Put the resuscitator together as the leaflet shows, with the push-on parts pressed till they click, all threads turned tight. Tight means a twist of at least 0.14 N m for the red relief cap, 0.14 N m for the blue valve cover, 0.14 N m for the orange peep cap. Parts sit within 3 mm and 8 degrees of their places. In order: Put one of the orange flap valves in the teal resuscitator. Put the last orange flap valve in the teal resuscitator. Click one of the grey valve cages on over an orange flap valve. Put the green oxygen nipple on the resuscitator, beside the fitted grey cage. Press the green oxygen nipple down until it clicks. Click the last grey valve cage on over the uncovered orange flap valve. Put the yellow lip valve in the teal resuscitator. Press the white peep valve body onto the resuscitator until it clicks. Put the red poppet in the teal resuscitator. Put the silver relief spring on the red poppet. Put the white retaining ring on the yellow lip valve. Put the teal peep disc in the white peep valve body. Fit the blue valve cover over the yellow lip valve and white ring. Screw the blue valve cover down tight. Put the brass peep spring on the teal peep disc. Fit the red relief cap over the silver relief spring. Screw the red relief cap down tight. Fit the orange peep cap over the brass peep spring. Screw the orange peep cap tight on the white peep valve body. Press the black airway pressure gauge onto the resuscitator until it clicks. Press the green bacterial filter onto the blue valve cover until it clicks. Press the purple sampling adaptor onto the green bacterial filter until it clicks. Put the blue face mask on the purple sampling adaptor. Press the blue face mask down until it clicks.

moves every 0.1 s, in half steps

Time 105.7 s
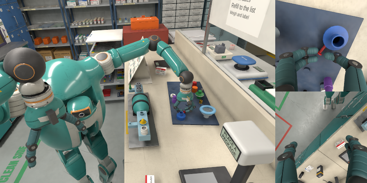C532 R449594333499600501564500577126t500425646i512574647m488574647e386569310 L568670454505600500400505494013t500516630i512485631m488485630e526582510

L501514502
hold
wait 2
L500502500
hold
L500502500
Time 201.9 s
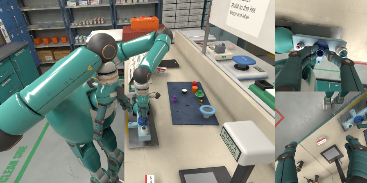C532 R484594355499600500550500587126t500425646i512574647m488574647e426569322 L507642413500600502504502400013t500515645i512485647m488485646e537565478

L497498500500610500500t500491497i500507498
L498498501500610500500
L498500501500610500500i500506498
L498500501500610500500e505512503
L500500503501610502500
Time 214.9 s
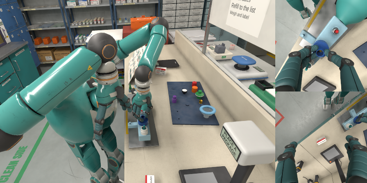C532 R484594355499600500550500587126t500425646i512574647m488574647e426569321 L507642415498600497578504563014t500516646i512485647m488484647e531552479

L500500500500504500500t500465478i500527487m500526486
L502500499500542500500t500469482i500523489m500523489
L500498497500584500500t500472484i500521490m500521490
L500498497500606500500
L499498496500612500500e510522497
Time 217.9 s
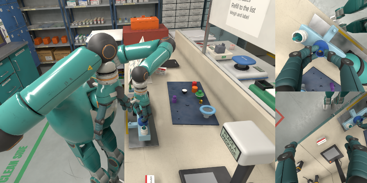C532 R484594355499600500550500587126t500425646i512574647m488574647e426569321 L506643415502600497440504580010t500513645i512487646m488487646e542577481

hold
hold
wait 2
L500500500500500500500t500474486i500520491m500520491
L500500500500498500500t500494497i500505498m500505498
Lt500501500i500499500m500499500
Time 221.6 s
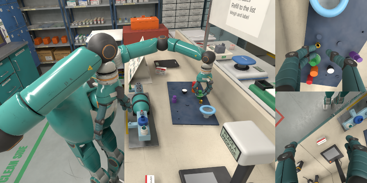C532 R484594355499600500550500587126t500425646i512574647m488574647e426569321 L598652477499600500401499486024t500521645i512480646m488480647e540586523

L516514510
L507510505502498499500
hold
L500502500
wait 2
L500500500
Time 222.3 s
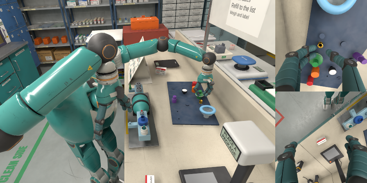C532 R484594355499600500550500587126t500425646i512574647m488574647e426569321 L600654478500600500401500484024t500521645i512480646m488480647e541588522

hold
hold
L500512500
L500528500497500500500
L501542502
L501546502t500496500i500504500m500504500e502512496
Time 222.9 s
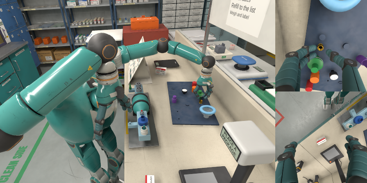C532 R484594355499600500550500587126t500425646i512574647m488574647e426569321 L600659478500600499401500484024t500521645i512480646m488480647e541590522

L500542500t500495500m500505500
L500532500t500495500i500504500m500505500
L498520501t500495500i500504500m500505500
Lt500495500i500504500m500505500
L500500500t500500499i500501500m500502500
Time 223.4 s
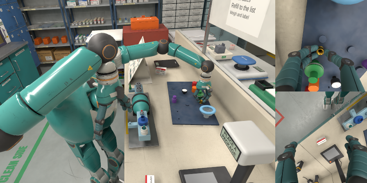C532 R484594355499600500550500587126t500425646i512574647m488574647e426569321 L600666478500600499401500484013t500515646i512484647m488486647e541592522

Lt500497498i500502499m500502498
Lt500493497i500504498m500505498
hold
hold
L500486500t500495498i500504499
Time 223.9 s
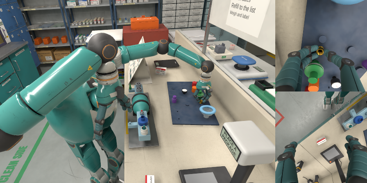C532 R484594355499600500550500587126t500425646i512574647m488574647e426569321 L600666478500600499401500484012t500514645i512485646m488486647e541592521

L493470495503500500500m500505498
L473458476
L448456455
L432458442
L425460437
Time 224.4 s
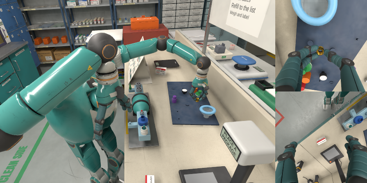C532 R484594355499600500550500587126t500425646i512574647m488574647e426569321 L589655468500600501401500484012t500514645i512485646m488487646e540586523

L423464434
L420466434
L420468434
L421468432e504478473
L421468432
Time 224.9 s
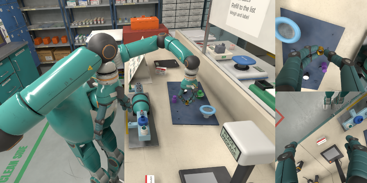C532 R484594355499600500550500587126t500425646i512574647m488574647e426569321 L568646450500600500401500484012t500514645i512485646m488487646e541581519

L421470432500498500500
L419472432
L420472434
L421474432
L420474431e502480436
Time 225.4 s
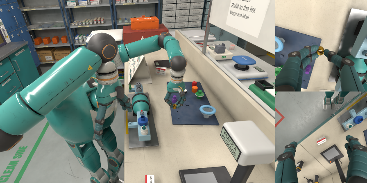C532 R484594355499600500550500587126t500425646i512574647m488574647e426569321 L548639433501600501401501484012t500514645i512485646m488487646e542577507

L419474432e500478433
L421474432e497480430
L421478432e493484425
L419478432e488482422
L419478432
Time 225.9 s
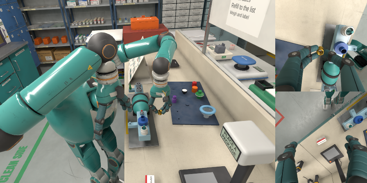C532 R484594355499600500550500587126t500425646i512574647m488574647e426569321 L525632413500600501401500484012t500514645i512485646m488487646e541572487

L421482432
L429486439
L440492449
L457498463
L471500477
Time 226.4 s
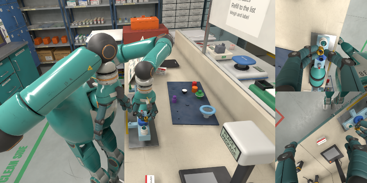C532 R484594355499600500550500587126t500425646i512574647m488574647e426569321 L509630399500600501401500484012t500514645i512485646m488487646e536570468

L484504487
L491504492
L497504497
hold
L500502500
hold
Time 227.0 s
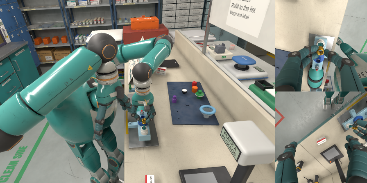C532 R484594355499600500550500587126t500425646i512574647m488574647e426569321 L507631397500600500401500484012t500514645i512485646m488487646e535570466

hold
hold
L500506503499500498500
L498514504497500497500
L498518504498500494500
L500520503498500494500
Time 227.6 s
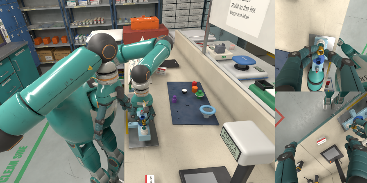C532 R484594355499600500550500587126t500425646i512574647m488574647e426569321 L507634398503600499401503484012t500514645i512485646m488487646e535571466

L500520500
L500518500
L500516500
L500516500
L500516500
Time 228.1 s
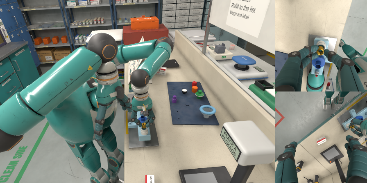C532 R484594355499600500550500587126t500425646i512574647m488574647e426569321 L507638398504600499401503484012t500514645i512485646m488487646e536573466

L500516500e499500498
L500514500
L498512501
Lt500495499i500505498
L500504500
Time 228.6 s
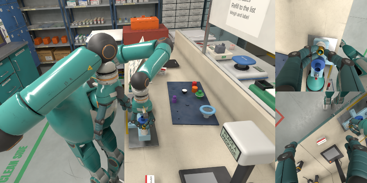C532 R484594355499600500550500587126t500425646i512574647m488574647e426569321 L507641398504600499401503484012t500515645i512485646m488487646e536573466

hold
hold
L499502498500498500500t500496498i500503499m500503499
L499500498t500499500i500501500m500501500
L500500500t500501500i500499500m500499500
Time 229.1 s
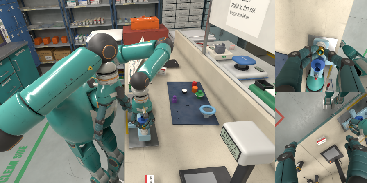C532 R484594355499600500550500587126t500425646i512574647m488574647e426569321 L507641398504600499402504483013t500516646i512485646m488486646e536573465

L500500500t500502500i500498500m500498500
Lt500503500i500496500m500496500
Lt500504500i500496500m500495500
hold
Lt500503499i500499500
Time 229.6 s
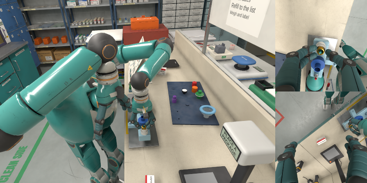C532 R484594355499600500550500587126t500425646i512574647m488574647e426569321 L507641398504600499402503483022t500520646i512481646m488482646e536573465

Lt500504499i500497500m500496500
L500498500500498500500t500503500
Li500497500
hold
hold
hold
Lm500499501
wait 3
